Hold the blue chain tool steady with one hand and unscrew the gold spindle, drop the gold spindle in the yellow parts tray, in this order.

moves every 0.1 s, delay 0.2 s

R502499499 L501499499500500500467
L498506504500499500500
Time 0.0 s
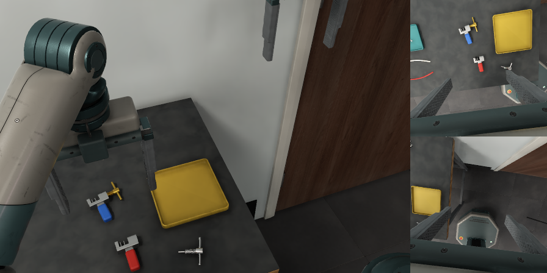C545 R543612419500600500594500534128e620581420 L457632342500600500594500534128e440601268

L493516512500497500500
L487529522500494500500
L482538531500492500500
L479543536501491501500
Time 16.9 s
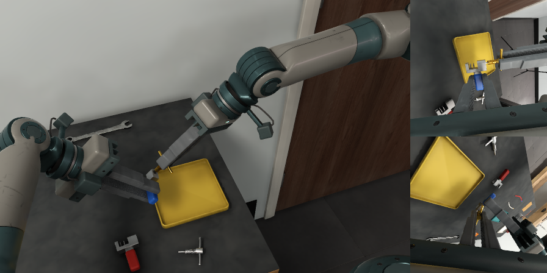C545 R474652377432571482460444428010e602598413 L469662366569571518568429518018e440613271

R513488502 L500499499500499501500
R519487504503497501500 L495500500498498505500
R521491504506493502500 L488501500496496510500
R520500503510489503500 L480502501494495514500
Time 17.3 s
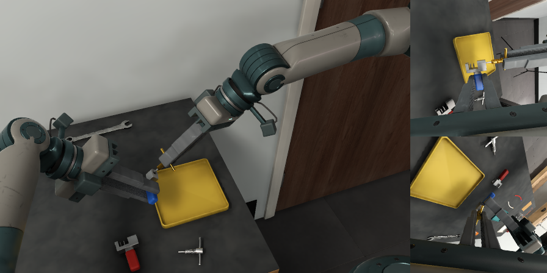C545 R476650378432571483460444428010e603597414 L469662366568571518568429518018e440613271

R518508503513486503500 L475504501493494518500
R515515502514485503500 L473505501493493519500
R513518502515484503500 L472506500492492520500
R511520501515485503500 L472507500492492520500
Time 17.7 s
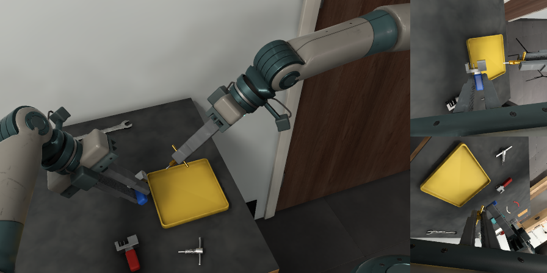C545 R482650379432571482471452417010e609596417 L462663367555582516577443527018e439612272

R510521501515485504500 L472509500492492521500
R508521501515485504500 L473510500492492521500
R507521501515484504500 L474512500492492521500
R506521501515484504500 L477514500492492520500
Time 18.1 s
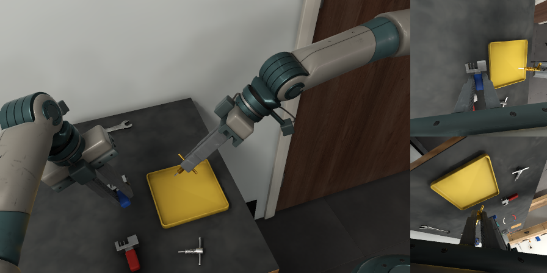C545 R485658380432571482489466407010e611599419 L452667367533594512585465539018e439611274

R505522500514485504500 L479517499492493520500
R504521500514486504500 L483518499493494517500
R504519500513487503500 L487518499495495514500
R503516499511489502500 L492518499497496509500
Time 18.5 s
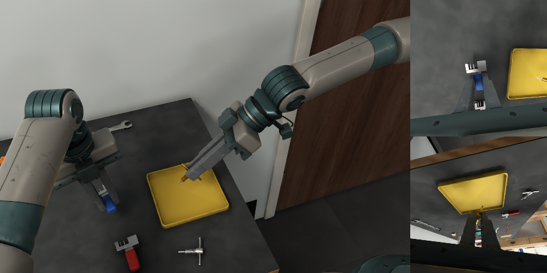C545 R487665381432571482508482402010e613602420 L444672367510599504587489549018e439612279

R502513499508492502500 L496517499498498505500
R502509499 L499511499
L501505500
R502500499
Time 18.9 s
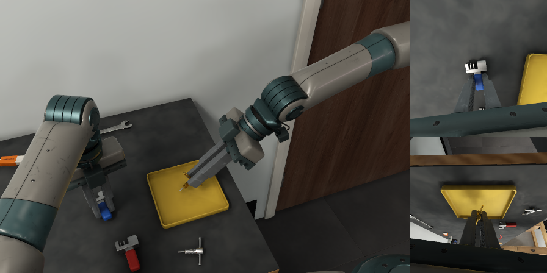C545 R487671381432571482520495402010e612604419 L441678366500600500585500552018e439615281

hold
hold
hold
R501499499500500500529 L501499499500500500527
hold
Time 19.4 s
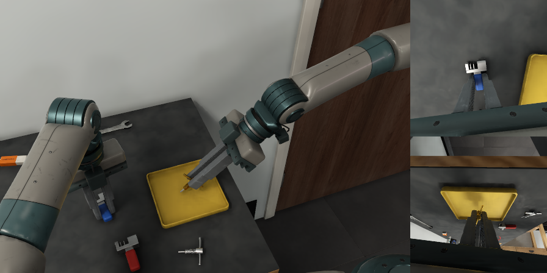C545 R487672381432571482521495402010e612605420 L441679367500600500585500552018e439615282

hold
hold
R504492500 L501491500
R510482502 L501477500
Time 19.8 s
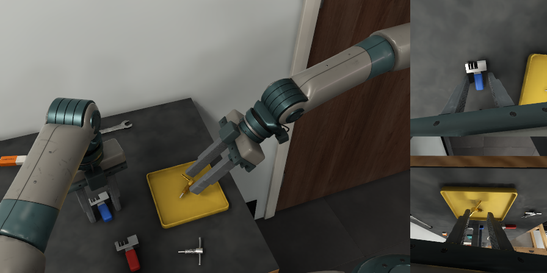C545 R487672381432571482521495402039e612605419 L441679367500600500585500552045e439615282

R517468504e515475506 L501461500
R523459505 L502449499e499487505
R524456505 L502447499e499486507
R523459504 L501450499e499483507
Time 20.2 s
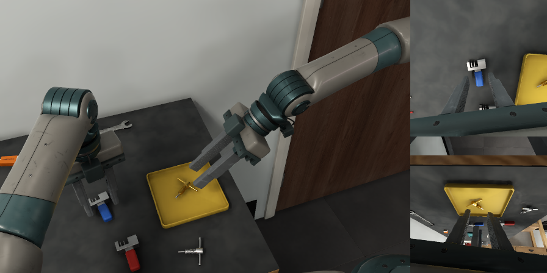C545 R490666382432571482520496402039e615602421 L441672367500600500585500552045e439614282

R518470503 L501463499e499489508
R510482502 L501477499e500495506
hold
hold
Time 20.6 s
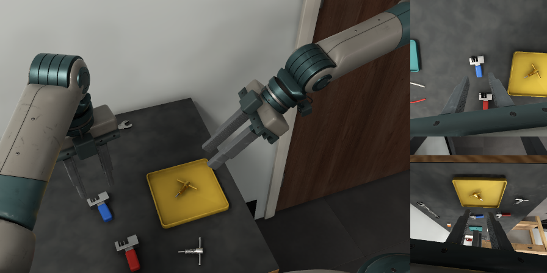C545 R497653384431571483520496402039e622591423 L441657367500600500585500552045e439609284

hold
R502499499
hold
hold
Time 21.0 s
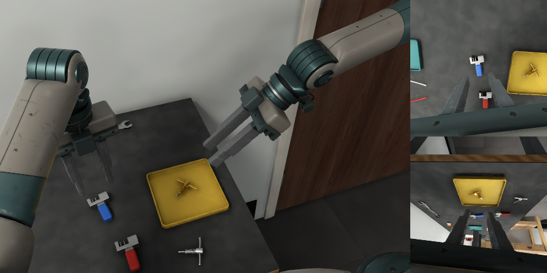C545 R497652384432571482521495402039e623590423 L441656366500600500585500552045e439608284

hold
hold
hold
hold
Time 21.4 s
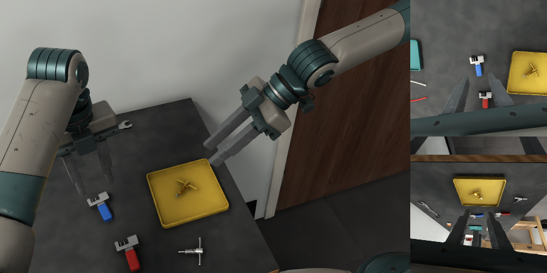C545 R498652384432571482521495402039e623590423 L441656367500600500585500552045e439609284

hold
hold
hold
hold
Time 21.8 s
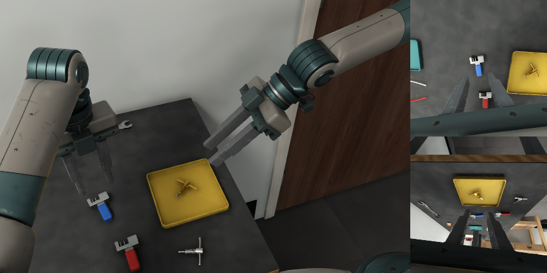C545 R497652384432571482521495402039e623590423 L441656367500600500585500552045e439609284

done
